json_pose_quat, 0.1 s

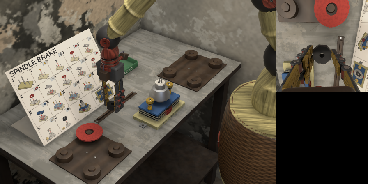R 605 11 109, -1 -1 -100, 94 -35 -1, 44. Base. Camera 223 1225 1072, 19 -79 -58, -97 -22 -1
{"arm": {"position": [0.605, 0.011, 0.109], "rotation": [0.001, -0.822, -0.569, 0.006], "gripper": 0.044}, "base": [0.000, 0.000, 0.000]}

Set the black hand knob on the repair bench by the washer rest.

{"arm": {"position": [0.617, 0.019, 0.077], "rotation": [0.003, -0.839, -0.544, 0.001], "gripper": 0.034}}
